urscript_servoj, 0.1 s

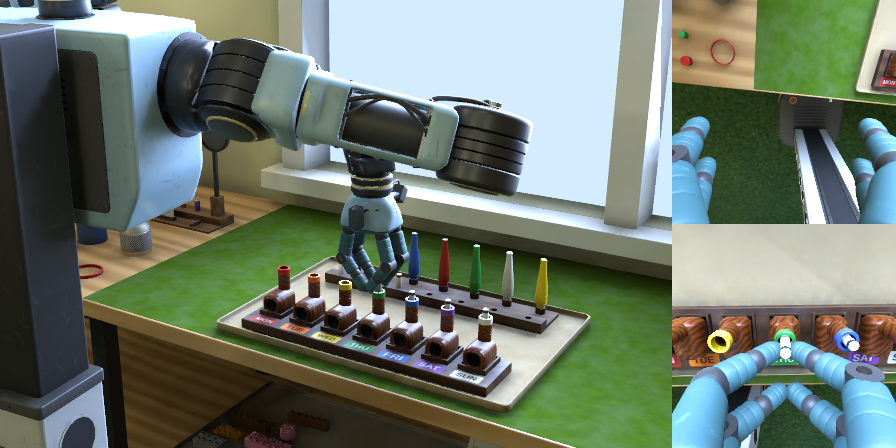R joints 51 72 -70 128 -110 83 -30, 356 -262 896, -1 -1 -100, -10 -100 1, 5, tips 19 -9 131, 19 12 131, -19 9 129, -19 -5 129. L joints 94 61 -76 136 -75 101 -14, 323 181 1087, 0 0 -100, 0 -100 0, 112, tips 19 66 131, 19 -66 131, -19 -66 131, -19 66 131. Torso joints 738. Base. Camera -828 -816 1439, 84 43 -33, 46 -89 -1
servoj([0.8856, 1.2637, -1.2271, 2.2307, -1.9206, 1.4560, -0.5181]) # right
rq_move(244) # right
set_thumb([0.019, -0.009, 0.131]) # right
set_index([0.019, 0.012, 0.131]) # right
set_middle([-0.019, 0.009, 0.129]) # right
set_ring([-0.019, -0.005, 0.129]) # right
servoj([1.6465, 1.0732, -1.3257, 2.3776, -1.3176, 1.7587, -0.2381]) # left
rq_move(0) # left
set_thumb([0.019, 0.066, 0.131]) # left
set_index([0.019, -0.066, 0.131]) # left
set_middle([-0.019, -0.066, 0.131]) # left
set_ring([-0.019, 0.066, 0.131]) # left
set_torso([0.738])
set_base([0.000, 0.000, 0.0000])

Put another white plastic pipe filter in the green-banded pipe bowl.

servoj([0.8691, 1.2551, -1.2394, 2.2167, -1.9441, 1.4356, -0.5192]) # right
rq_move(255) # right
set_thumb([0.019, -0.004, 0.130]) # right
set_index([0.019, 0.006, 0.129]) # right
set_middle([-0.019, 0.007, 0.129]) # right
set_ring([-0.019, -0.003, 0.128]) # right
set_base([0.000, 0.000, 0.0003])
